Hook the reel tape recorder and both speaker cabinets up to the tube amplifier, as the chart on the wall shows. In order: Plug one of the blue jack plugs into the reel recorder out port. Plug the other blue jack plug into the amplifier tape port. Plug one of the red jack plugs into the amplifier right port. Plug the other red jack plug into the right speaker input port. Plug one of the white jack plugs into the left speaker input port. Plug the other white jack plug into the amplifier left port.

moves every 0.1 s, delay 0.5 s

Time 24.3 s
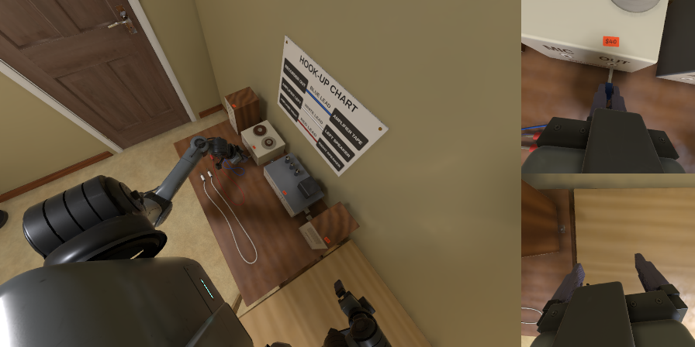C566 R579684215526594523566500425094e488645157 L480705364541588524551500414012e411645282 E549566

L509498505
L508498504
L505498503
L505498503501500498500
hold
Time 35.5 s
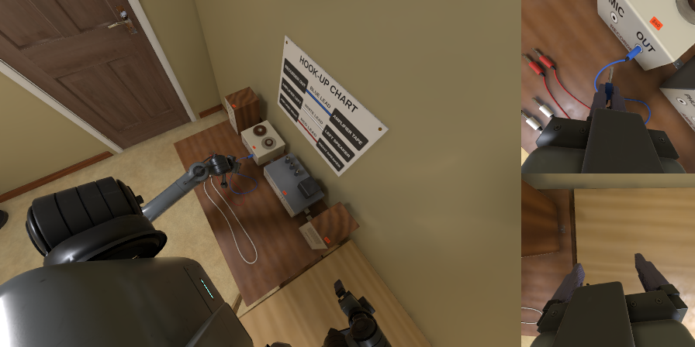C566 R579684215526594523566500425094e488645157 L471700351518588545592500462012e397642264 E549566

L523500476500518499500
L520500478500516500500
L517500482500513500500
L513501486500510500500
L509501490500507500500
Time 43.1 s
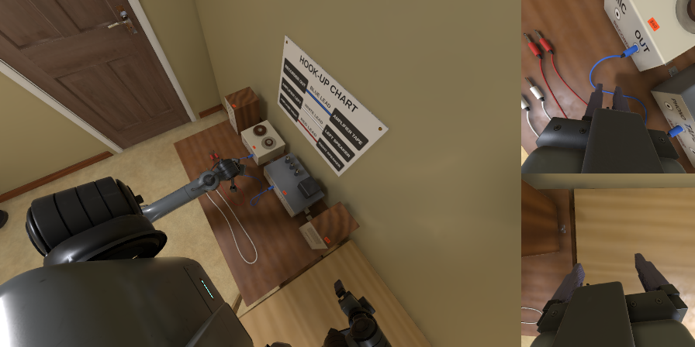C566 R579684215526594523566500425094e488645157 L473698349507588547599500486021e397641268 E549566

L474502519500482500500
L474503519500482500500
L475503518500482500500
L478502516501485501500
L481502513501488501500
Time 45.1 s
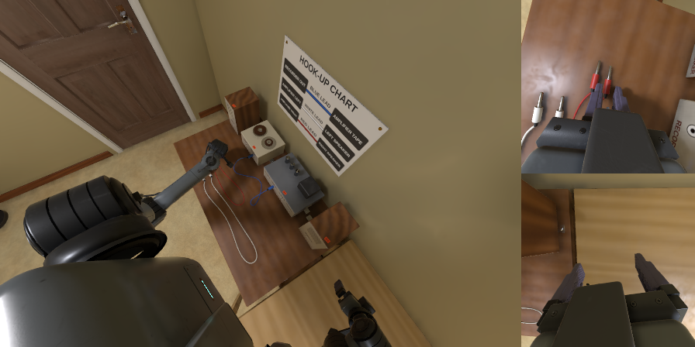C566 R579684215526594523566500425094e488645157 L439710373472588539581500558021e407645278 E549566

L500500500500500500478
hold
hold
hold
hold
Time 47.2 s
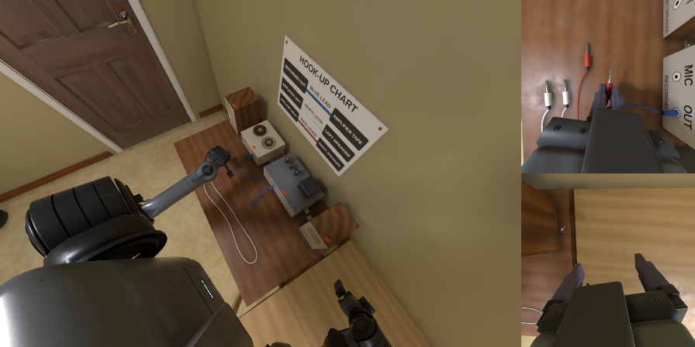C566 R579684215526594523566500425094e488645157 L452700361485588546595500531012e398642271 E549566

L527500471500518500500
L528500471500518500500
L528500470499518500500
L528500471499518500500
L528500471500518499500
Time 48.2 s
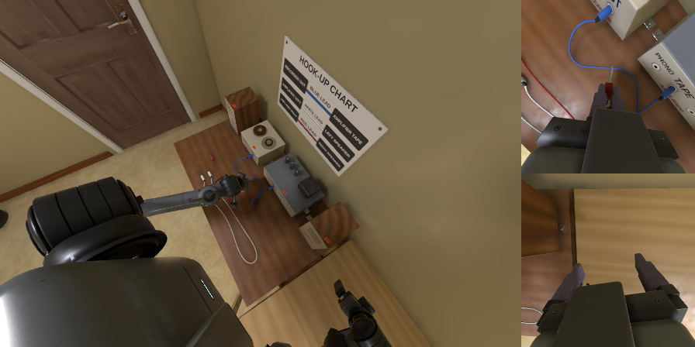C566 R579684215526594523566500425094e488645157 L483700329517588545593501463012e389635277 E549566

L526500470500518500500e511507502
L523500473500516499500e511507500
L519500478500513499500e510506499
L514500484500510500500e508505498
L510500488499507500500e506503499
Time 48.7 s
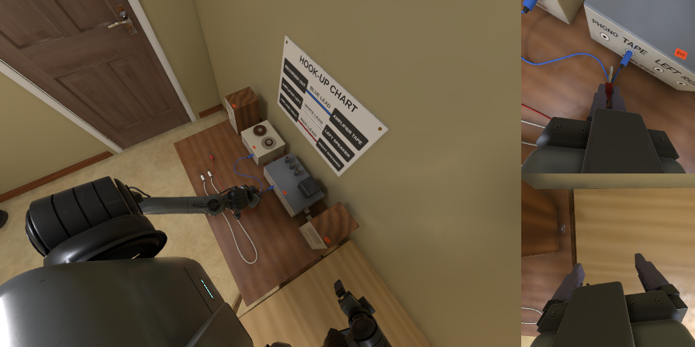C566 R579684215526594523566500425094e488645157 L498700312532588536575501433012e392636283 E549566

L505500493e503502499
Le501501499
L500500500
hold
L501501500
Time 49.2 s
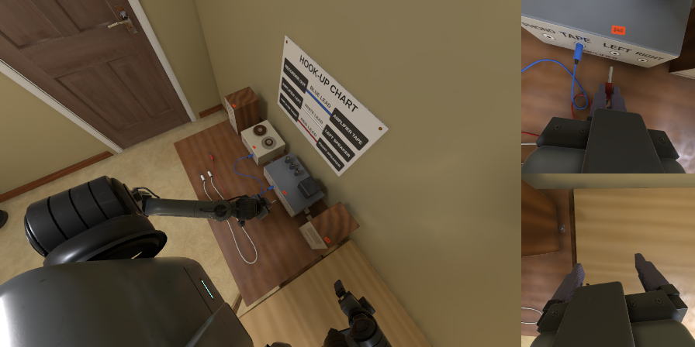C566 R579684215526594523566500425094e488645157 L510700299541588526554501416012e398639284 E549566

L504503496
L508504492
L512506489
L515508486
L516508486
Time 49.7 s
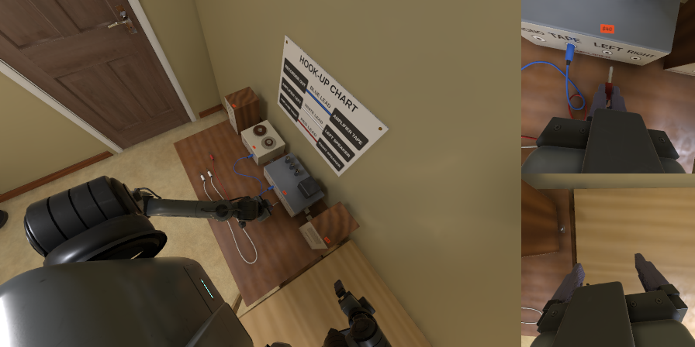C566 R579684215526594523566500425094e488645157 L511700297541588524551500414012e399639284 E549566

L516507489
L512505495
L509502500
L507500503
L506500504
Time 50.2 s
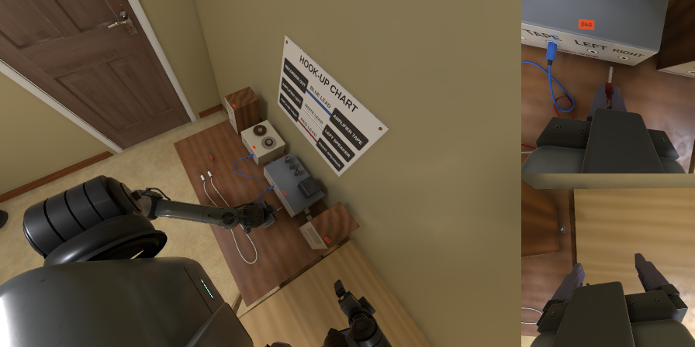C566 R579684215526594523566500425094e488645157 L517703292541588524551500414012e404642285 E549566

L506500504
L506500504
L507500504
L508499505
L508499505
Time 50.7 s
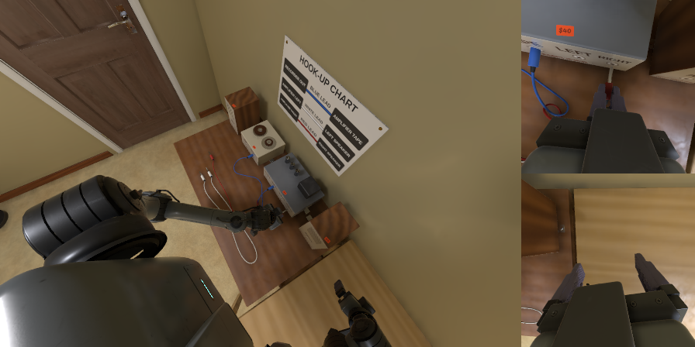C566 R579684215526594523566500425094e488645157 L523705290541588524551500414012e411645285 E549566

L508499505501500499500
L509498505501500498500
L507498504501500498500
L507498504
hold
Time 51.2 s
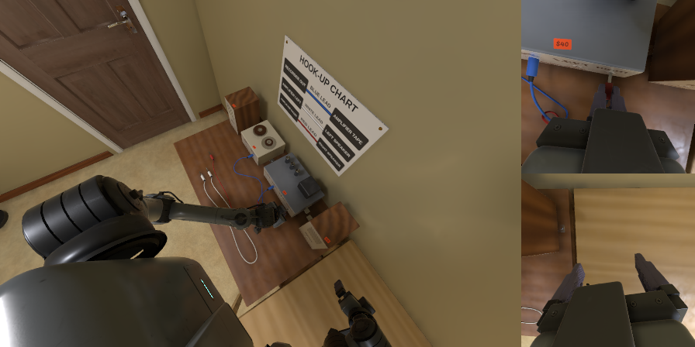C566 R579684215526594523566500425094e488645157 L526705292541588524551500414012e414646283 E549566

hold
hold
L508497505
L510497506501500498500
L511497507
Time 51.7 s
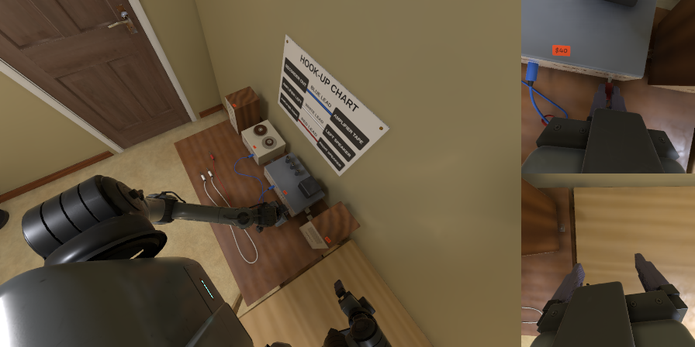C566 R579684215525594523566500425094e489645157 L528705293541588525551500414012e416646284 E549566

L513497508
L513497508
L511497507501500497500
L511496506
L512496507
hold
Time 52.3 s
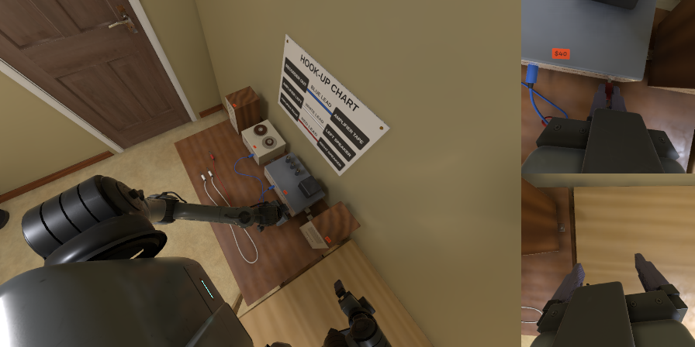C566 R579684215525594523566500425094e489645157 L529705294541588525551500414012e417647283 E549566

hold
L508497505
L505498503501500498500
L501499501500500499500
L499500499499500500500
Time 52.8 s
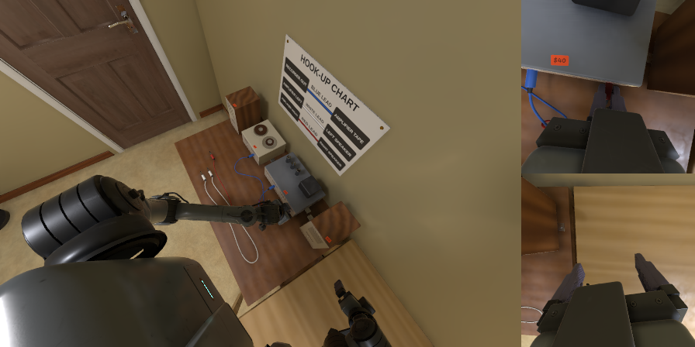C566 R579684215525594523566500425094e489645157 L531705295541588525551500414012e419647283 E549566

L498500499
hold
hold
L500500500
L501500501501500500517
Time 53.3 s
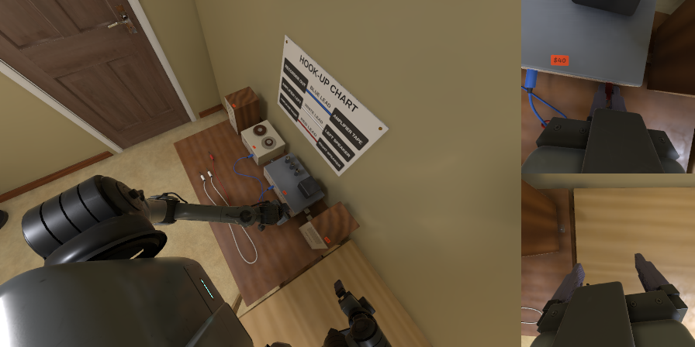C566 R579684215526594523566500425094e488645157 L530705295541588524551500414012e418647283 E549566

hold
L501500501
hold
hold
hold
L500498500
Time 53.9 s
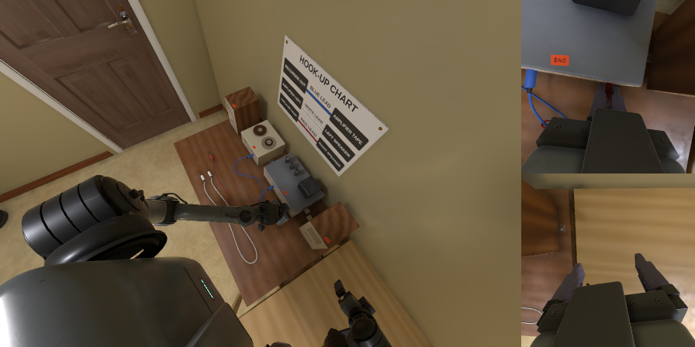C566 R579684215526594523566500425094e488645157 L530705295541588524551500414012e418647283 E549566

L497490499
L491481499500498500500
L478478505500493500500
L467480512500487500500
L461488520500483500500
L460497527500481500500
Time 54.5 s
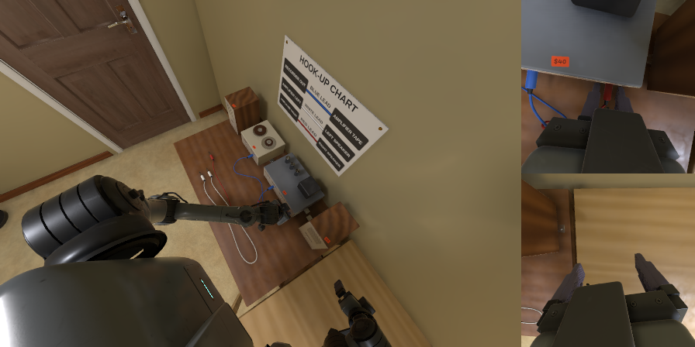C566 R579684215526594523566500425094e488645157 L531705295541588525551500414029e418647283 E549566

L461502531500481500500
L462503533500481501500
L462503534500482501500
L463503534500482500500
L462504533500481500500e482493489
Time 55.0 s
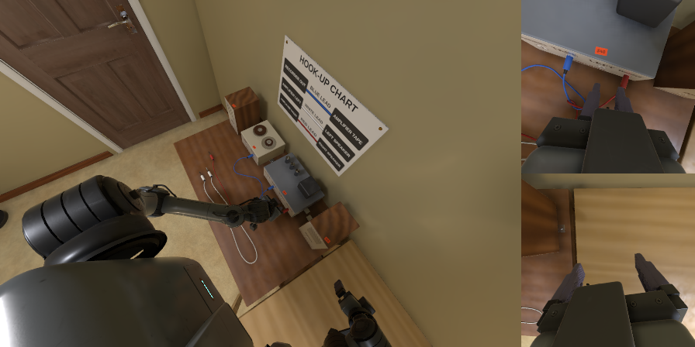C566 R579684215525594523566500425094e488645157 L517695300537588532565500424029e408642290 E549566

L462504534501481500500e485494488
L462503535501481500500e489498481
L461503532500481500500e493501476
L461503532500481501500
L462503533500481501500
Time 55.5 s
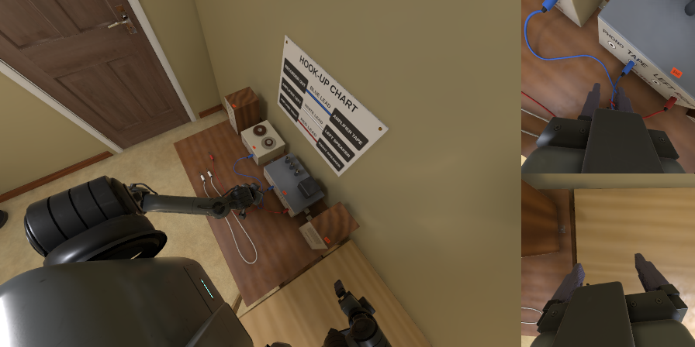C566 R579684215526594523567500425094e488645157 L496696318523588542588500452029e395637286 E549566

L462503533500481500500
L462504532501481500500
L462503532501482500500
L462502533500482500500
L462503531500481500500
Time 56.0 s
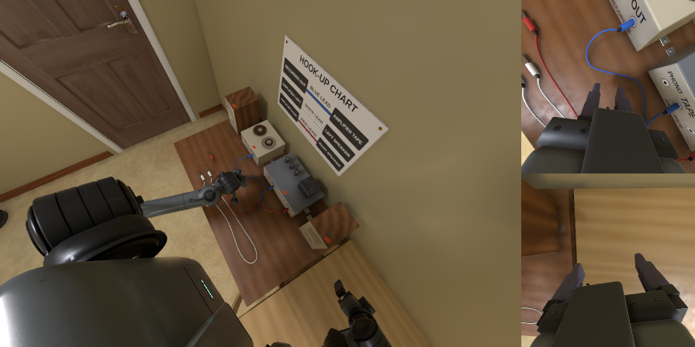C566 R579684215526594523566500425094e488645157 L474698336506588547599500487029e390636274 E549566

L463503531501481501500
L467502527500484501500
L473501523500487500500
L480502516500490500500
L486502511500493501500
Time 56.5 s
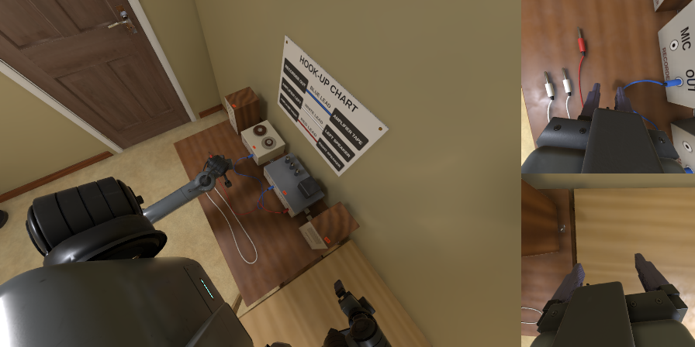C566 R579684215526594523566500425094e488645157 L452700354489588546597500523029e397642264 E549566

L492500506501496501500
hold
L500500500500500500500
hold
hold
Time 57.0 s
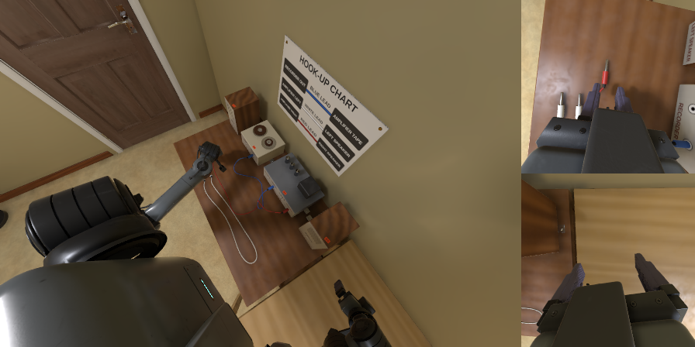C566 R579684215526594523566500425094e488645157 L436701367477588541587500549029e404645267 E549566

L499509502
L498518503
L497524504500499500500
L496525505e508503502
L497520504e506502502
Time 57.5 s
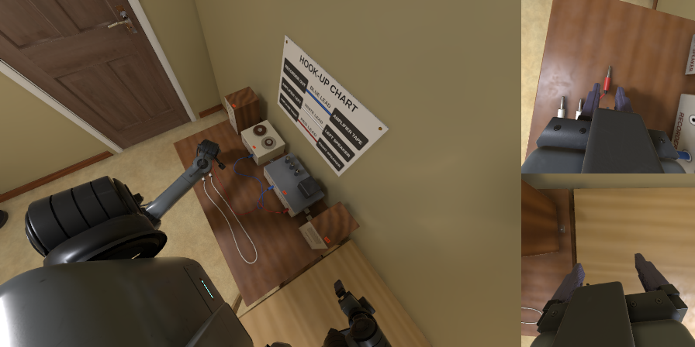C566 R579684215526594523566500425094e488645157 L434701369475588541585500552029e404645269 E549566

L498512502e504501501
L500506500e502500500
hold
hold
L500500500500500499470
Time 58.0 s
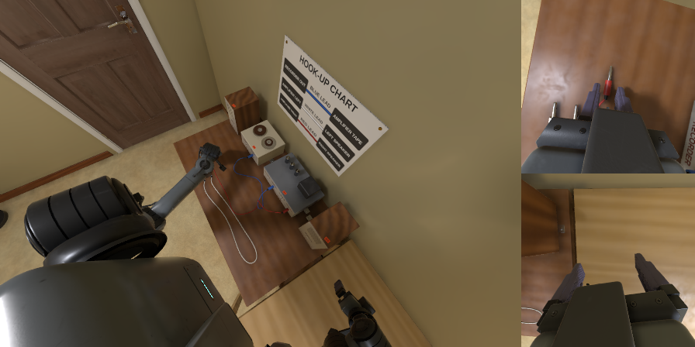C566 R579684215526594523566500425094e488645157 L432711371474588540585501553029e408646270 E549566

hold
hold
hold
hold
hold
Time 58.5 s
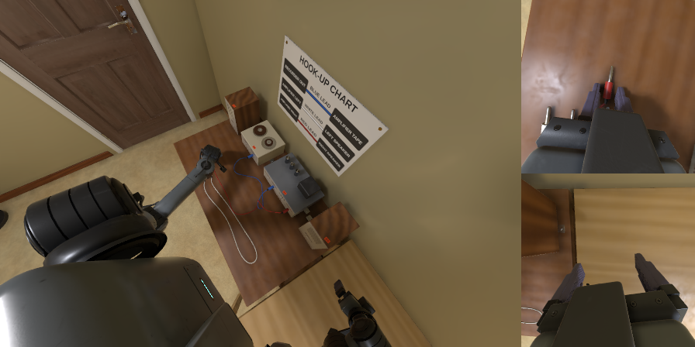C566 R579684215526594523566500425094e488645157 L432715371474588541585500553029e409647270 E549566

hold
hold
hold
hold
L500489500
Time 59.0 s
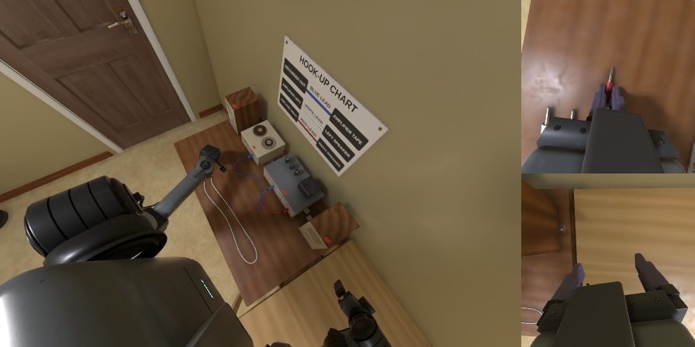C566 R579684215526594523566500425094e488645157 L432715371475588541585500553013e409647270 E549566

L503478497
L513473487500506501500
L524474475500512501500
L530479467500515500500
L534485464500516500500
L536492463500517500500
L537498462499517500500e476486506
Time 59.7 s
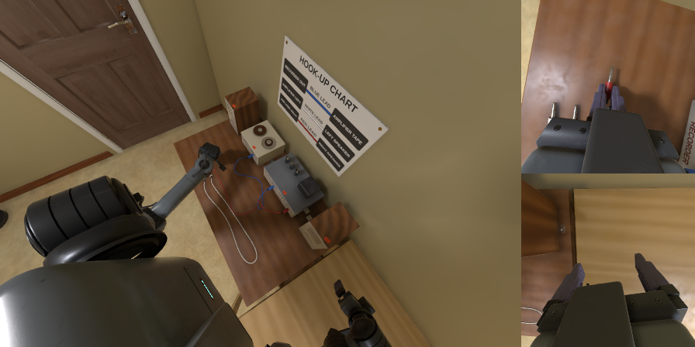C566 R579684215526594523566500425094e488645157 L434708370475588541585500552012e408646269 E549566

L538501460499517500500e478485516
L538500460500518500500
L539500460500518499500
L539501460500518499500
L539501459499518500500
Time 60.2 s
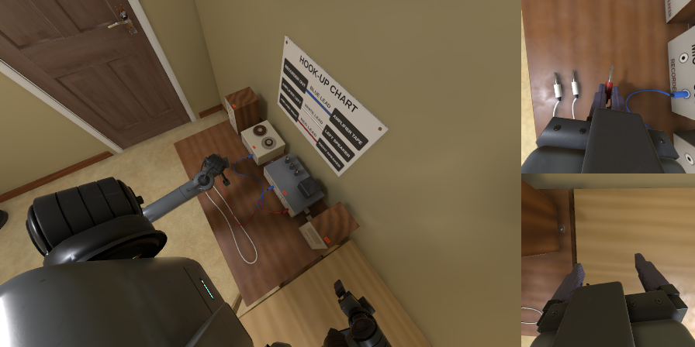C566 R579684215526594523566500425094e488645157 L451699351488588547597500525012e395640265 E549566

L538500459499517500500
L538500459500517500500
L538500459500518500500
L538500459499518500500e539506529
L537501457499517500500e543509522
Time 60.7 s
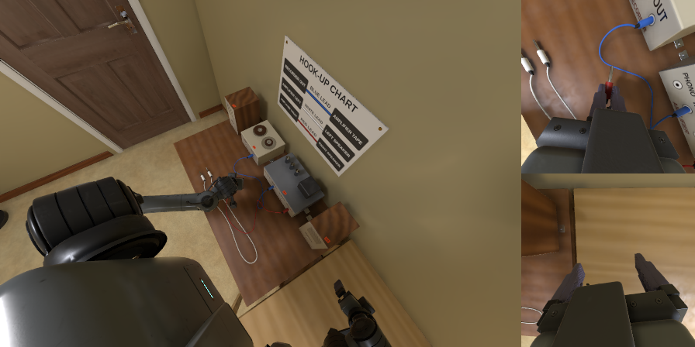C566 R579684215526594523566500425094e488645157 L473700329505588548600500490012e386632282 E549566

L537500458500517500500
L537500458500518500500
L537500458500518501500
L537500457499517501500
L538500458499517500500
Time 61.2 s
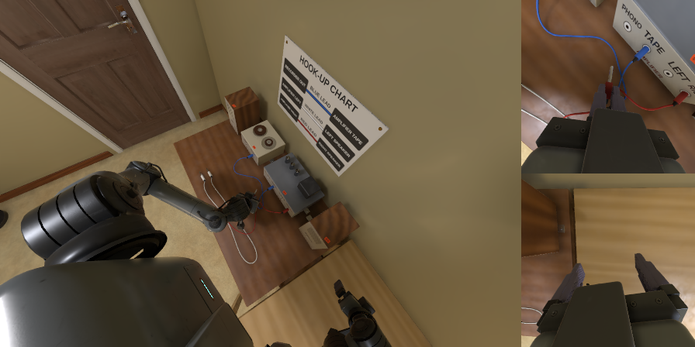C566 R579684215526594523566500425094e488645157 L493700306520588544591500458012e403631305 E549566

L535500458500517499500
L530499463500515499500
L526499470499513500500
L519500478499510500500
L513500484500507500500
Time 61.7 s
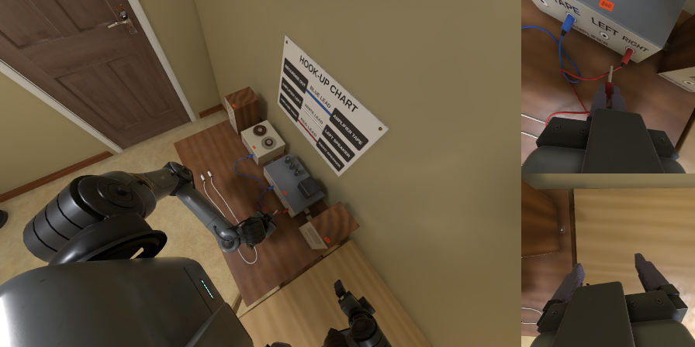C566 R579684215526594523566500425094e488645157 L515700283533588535572501431012e426638307 E549566

L507500492
L502499498500501500500
hold
L499500500
hold
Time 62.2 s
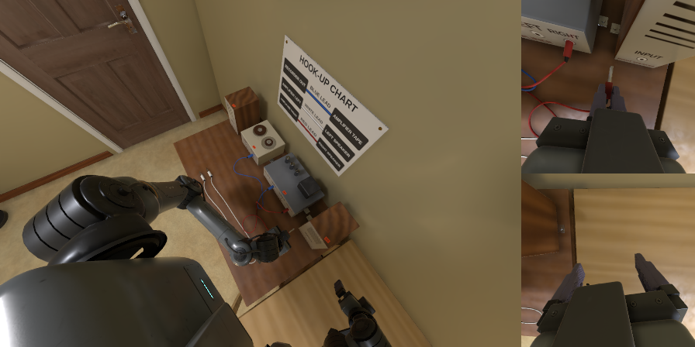C566 R579684215526594523566500425094e488645157 L529700266540588525553500415012e434644298 E549566

L501501499
L504502496
L508504492
L512506488
L515508486
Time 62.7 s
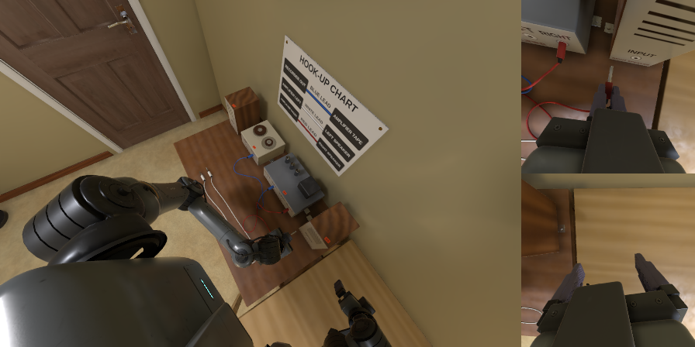C566 R579684215526594523566500425094e488645157 L530700265541588525551500414012e436645296 E549566

L516508486
L515507488
L512505494
L509502501
L506501504
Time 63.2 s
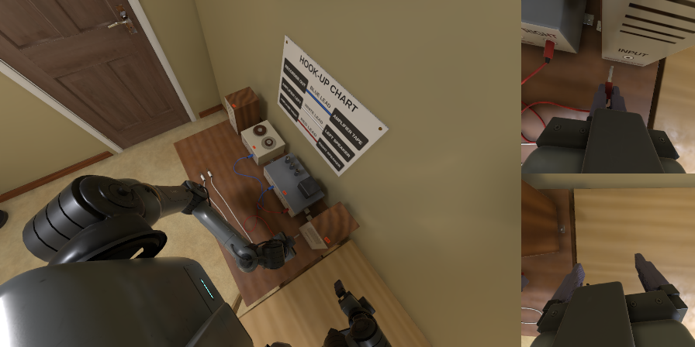C566 R579684215526594523566500425094e488645157 L534702261541588525551500414012e439646293 E549566

L506500504
L507499503
L507499503
L506500504
L508500505
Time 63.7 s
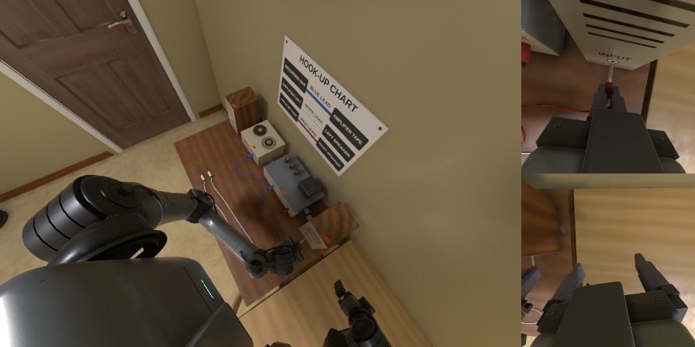C566 R579684215526594523566500425094e488645157 L541705258541588525551501414012e444648287 E549566

L508499505500500499500
L508499505
L509498505501500498500
L508498505
hold
